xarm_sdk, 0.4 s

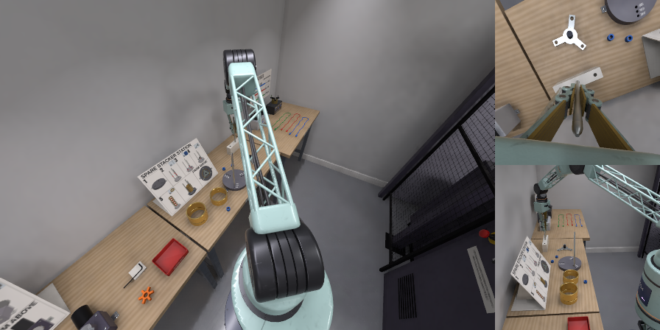R 732 -759 186, 0 0 -100, 50 86 0, 11. Camera 25 141 908, 39 -60 -70, -84 -54 0
arm.set_servo_cartesian([731.8, -759.3, 186.4, -179.9, -0.1, 149.8])
arm.set_gripper_position(53)

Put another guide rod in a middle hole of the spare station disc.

arm.set_servo_cartesian([731.8, -759.4, 248.8, -179.9, -0.1, 149.8])
arm.set_gripper_position(1)
